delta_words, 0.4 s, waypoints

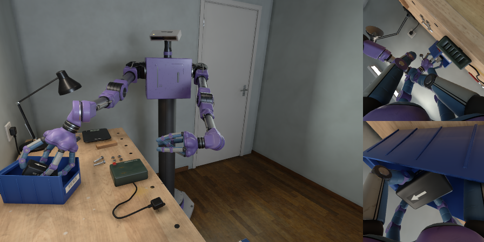R -531 435 708, -49 79 -37, 62 2 -79, 66, tips 0 -40 178, 61 1 178, 0 45 178, -63 0 178. L -84 442 962, -99 13 -2, 13 99 -1, 0, tips 0 -29 159, 32 -5 189, -1 -37 190, -32 -4 189. Camera 545, 1 30 95, 100 -3 0

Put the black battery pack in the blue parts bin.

R right 1 down 11 tipaway 0 close 15t500533482i448502478m500451472r552499478 L right 0t500499499i499500500m500502500r500500500
